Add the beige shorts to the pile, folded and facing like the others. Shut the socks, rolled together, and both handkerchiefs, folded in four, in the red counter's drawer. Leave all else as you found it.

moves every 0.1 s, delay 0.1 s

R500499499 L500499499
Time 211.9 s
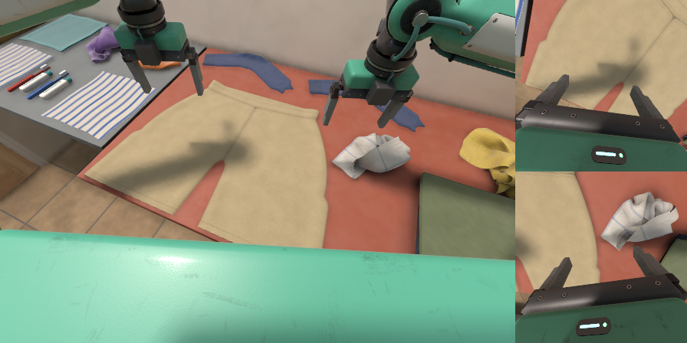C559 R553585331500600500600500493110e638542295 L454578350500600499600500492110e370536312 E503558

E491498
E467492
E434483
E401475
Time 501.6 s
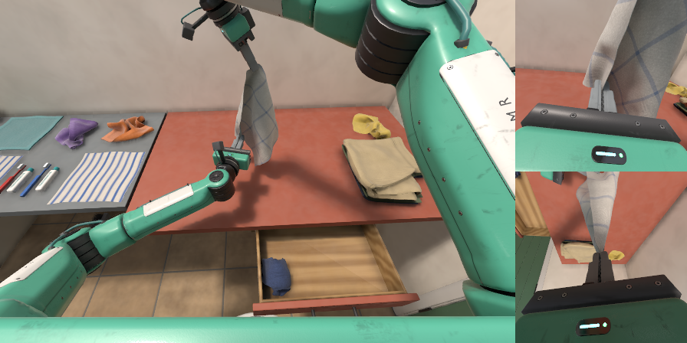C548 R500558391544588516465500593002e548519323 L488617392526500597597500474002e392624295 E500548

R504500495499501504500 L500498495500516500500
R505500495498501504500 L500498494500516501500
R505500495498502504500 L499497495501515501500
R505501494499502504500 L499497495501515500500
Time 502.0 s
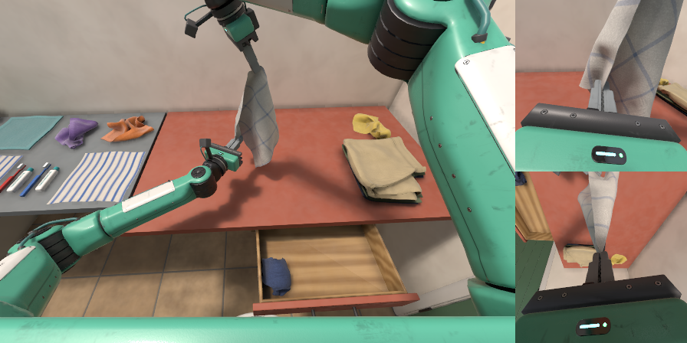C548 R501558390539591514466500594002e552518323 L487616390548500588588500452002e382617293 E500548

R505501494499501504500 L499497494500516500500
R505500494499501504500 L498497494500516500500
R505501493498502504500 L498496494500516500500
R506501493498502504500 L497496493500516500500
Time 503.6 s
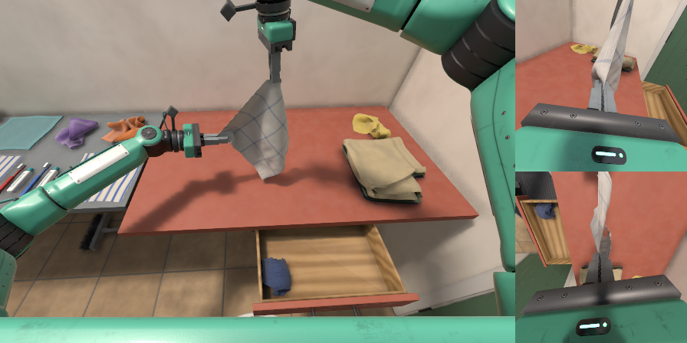C548 R513561379508600502477500597002e583522324 L477607379596518522522501403002e367598293 E500548

R511503492498502505500e517504497 L494487492497507514500
R510504492498502505500 L494487492498506514500
R510504493499502506500 L494487492498505515500e498471510
R510506493499502506500 L494487491498504515500e499468511
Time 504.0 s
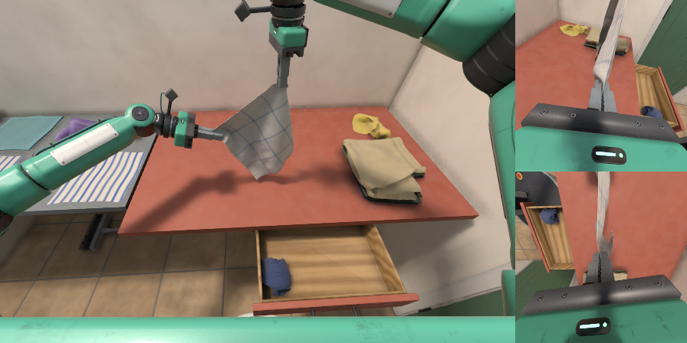C548 R517563376500600500480500598002e591524322 L474602376592538512513500401002e365586297 E500548

R509507492499502506500 L495487491498504515500e501472510
R508508491499502507500 L495487490499503516500
R508508491499503508500 L496487490499502516500
R509509491498503508500 L496487489499502515500
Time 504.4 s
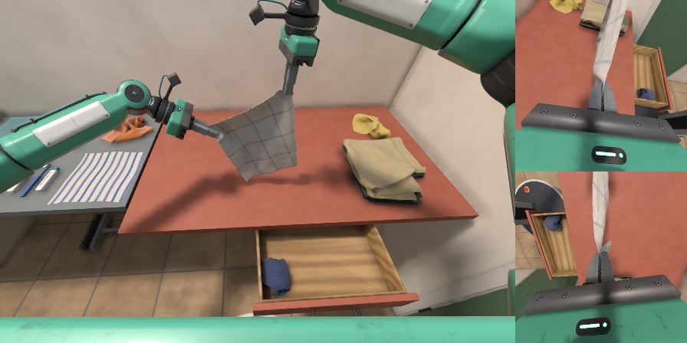C548 R520566373490600499483500599002e600529320 L471597372581558506507500400002e364573300 E500548

R508510490498502508500 L497488490499501515500
R506510490499502508500e518519496 L497488490499501516500
R506511490499503508500e519521495 L497488489499501516500
R506510491499503507500 L498488490499501515500
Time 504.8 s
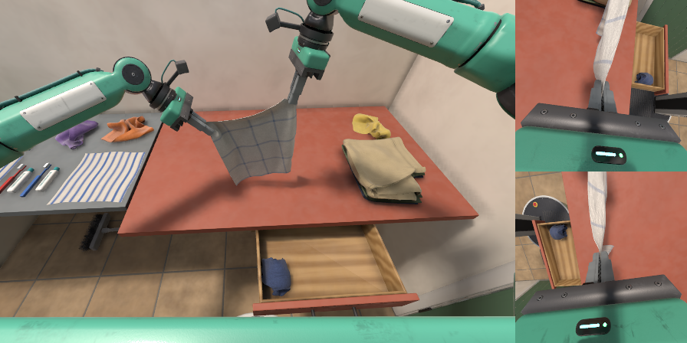C548 R523570370478598497487500599002e610535318 L469592368566575504506500400002e365563303 E500548

R505510491499502507500 L499488490499501515500
R504511491499502508500 L499489490499501515500e512477511
R504511491499503508500 L499489490499501516500
R503510490499503508500 L500489489499501516500
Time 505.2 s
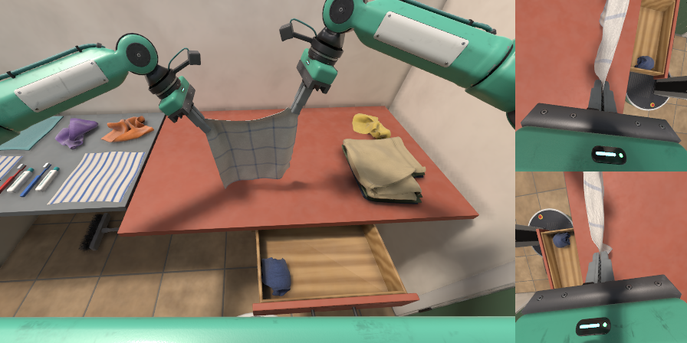C548 R525575366467594497491500600002e618542314 L467587364547588502505500400002e369553307 E500548

R502509490500502507500 L501490490499500515500
R502509491500502506500 L500491491500500513500
R501507493500502506500 L500493492500500511500
R500505494499501504500 L500495494499500508500
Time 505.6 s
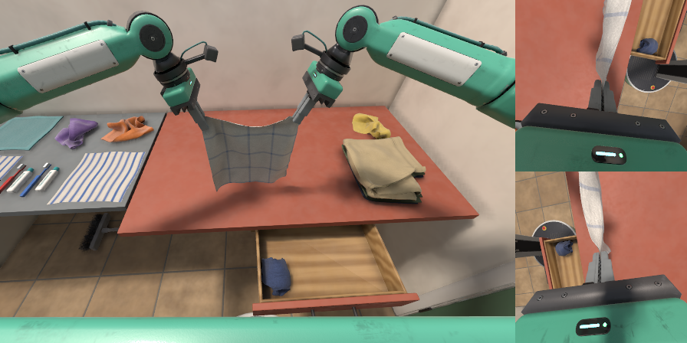C548 R526580363458590498495500600002e624547310 L467583361526596501504500400002e375545311 E500548

R500503496500501503500 L501496496499501506500
hold
hold
hold
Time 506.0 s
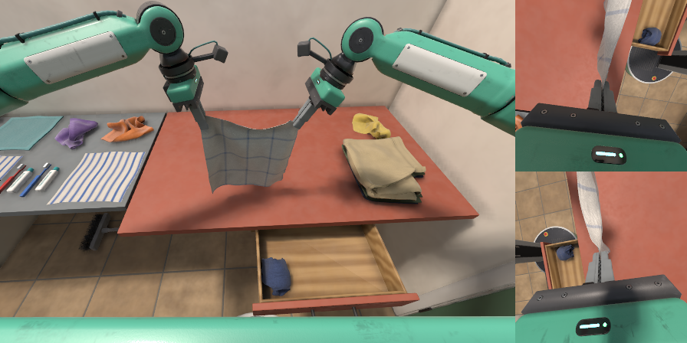C548 R526582361453588498496500600002e626550309 L467582359517599500503500400002e378542313 E500548

R500499499
hold
R500499499
hold
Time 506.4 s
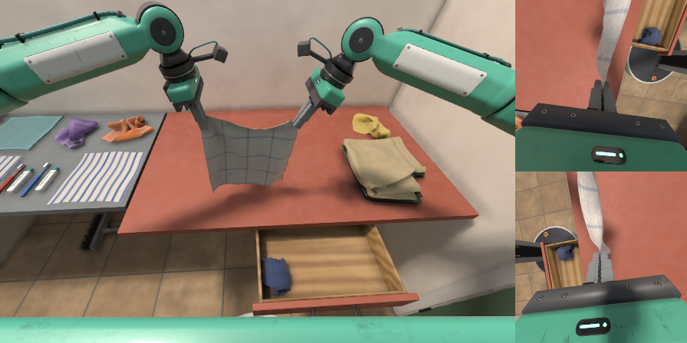C548 R526582361453588498496500600002e627550309 L467582359517598500503500400002e378542313 E500548

hold
hold
hold
hold
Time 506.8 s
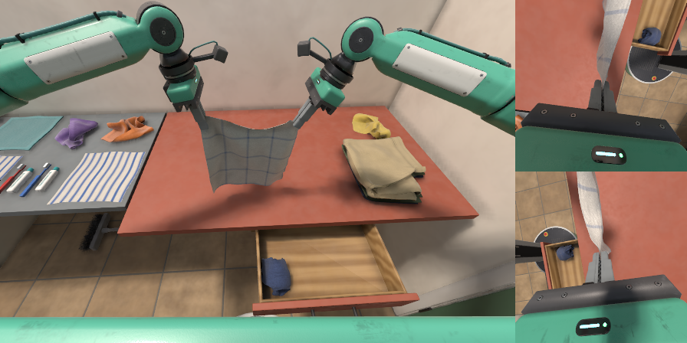C548 R526582361453588498496500600002e627550309 L467582359517598500503500400002e378542313 E500548

hold
hold
R500500495 L500501494
R501502490 L499503489500500501500
R502504485500500501500 L499506485
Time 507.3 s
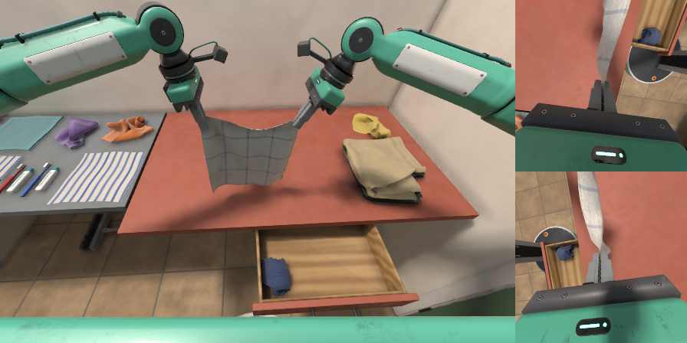C548 R526582361453588498496500600002e627550308 L467582359517598500503500400002e378542313 E500548

R503505482 L499509482500500501500
R503507483500500501500 L499512482500500501500
R503509485500500502500e509504492 L498514484500500502500e496501497
R502511489499500502500 L499515490
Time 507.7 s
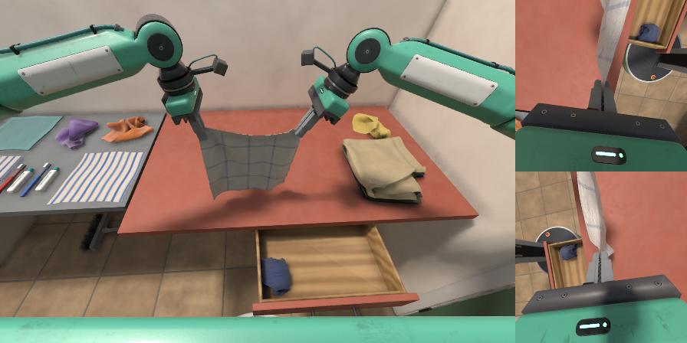C548 R527584354452588499496500600002e631552305 L467586352516599501504500400002e375543311 E500548

R501511495 L500514496499500501500
R500514503498500500500 L499516503498500501500
R499515511497500500500 L499516511498500500500
R499516516497500500500 L499516516498500500500
